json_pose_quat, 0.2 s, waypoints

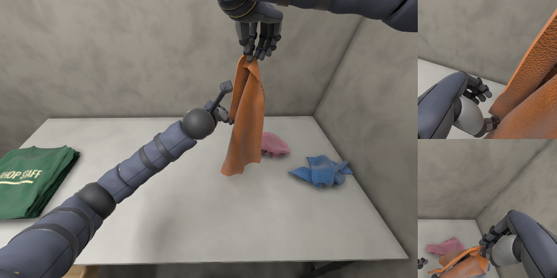R 588 -105 1333, 20 -17 -96, 73 -64 26, 0, tips 12 36 125, 21 51 126, 4 52 126, -12 47 121, -28 49 109. L 617 -66 1115, 37 -68 -64, -88 -48 0, 35, tips 15 -22 124, 21 -72 125, 4 -72 125, -13 -73 122, -28 -75 109. Base. Head 0 45. Camera 132 0 1496, 71 0 -71, 0 -100 0
{"right": {"position": [0.588, -0.105, 1.333], "rotation": [0.120, 0.903, 0.409, 0.056], "gripper": 0.000, "thumb": [0.012, 0.036, 0.125], "index": [0.021, 0.051, 0.126], "middle": [0.004, 0.052, 0.126], "ring": [-0.012, 0.047, 0.121], "little": [-0.028, 0.049, 0.109]}, "left": {"position": [0.617, -0.066, 1.115], "rotation": [0.217, 0.778, -0.462, 0.367], "gripper": 0.035, "thumb": [0.015, -0.022, 0.124], "index": [0.021, -0.072, 0.125], "middle": [0.004, -0.072, 0.125], "ring": [-0.013, -0.073, 0.122], "little": [-0.028, -0.075, 0.109]}, "base": [0.000, 0.000, 0.000], "head": [-0.001, 0.785]}

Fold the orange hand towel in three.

{"right": {"position": [0.588, -0.104, 1.334], "thumb": [0.019, 0.070, 0.109], "index": [0.019, 0.031, 0.116], "middle": [0.005, 0.040, 0.120], "little": [-0.028, 0.050, 0.110]}, "left": {"position": [0.617, -0.065, 1.116], "gripper": 0.036, "thumb": [0.015, -0.021, 0.124], "index": [0.021, -0.073, 0.125], "middle": [0.004, -0.073, 0.125], "ring": [-0.013, -0.072, 0.122], "little": [-0.027, -0.075, 0.109]}, "head": [-0.005, 0.787]}
